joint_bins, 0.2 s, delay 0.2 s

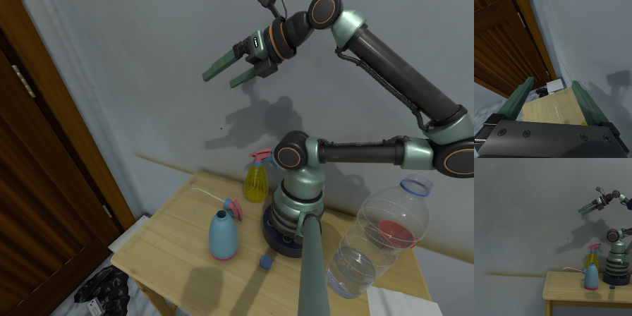R joints 6 -79 136 63 -158, 235 -25 433, 86 -9 -51, -29 -90 -32, 80. Camera 16 380 524, 33 -75 -57, -91 -41 0

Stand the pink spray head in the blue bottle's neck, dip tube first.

125 134 129 138 161 233
